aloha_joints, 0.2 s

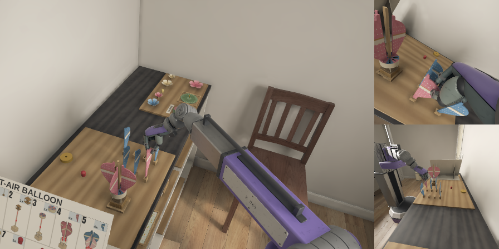R joints 42 86 163 35 -68 -48, 637 -372 162, -1 20 -98, 100 2 -1, 0, tips 15 41 121, 24 55 121, 6 54 122, -8 28 66, -17 31 58. Torso joints 700. Base. Camera 320 446 1026, 17 -76 -63, -94 -32 13
[0.732, 1.504, 0.163, 0.603, -1.183, -0.830, 0.00, 0.015, 0.041, 0.121, 0.024, 0.055, 0.121, 0.006, 0.054, 0.122, -0.008, 0.028, 0.066, -0.017, 0.031, 0.058, 0.700, 0.000, 0.000, 0.000]

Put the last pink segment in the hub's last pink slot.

[0.733, 1.533, 0.162, 0.597, -1.208, -0.812, 0.00, 0.016, 0.051, 0.117, 0.023, 0.051, 0.120, 0.006, 0.050, 0.120, -0.008, 0.028, 0.064, -0.016, 0.031, 0.057, 0.700, 0.000, 0.000, 0.000]
